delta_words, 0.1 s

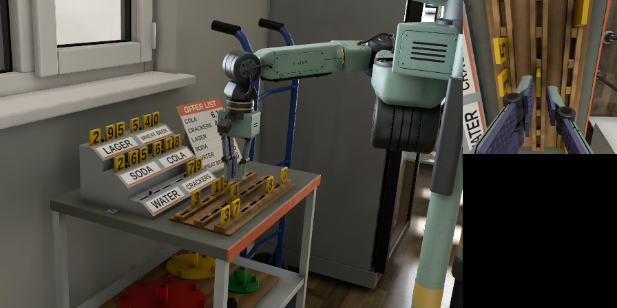R 31 403 1208, 0 100 0, 89 0 -46, 16. Base. Camera 485, 1 28 96, 100 -5 0

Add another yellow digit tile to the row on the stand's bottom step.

R left 1 down 14 tipaway 0
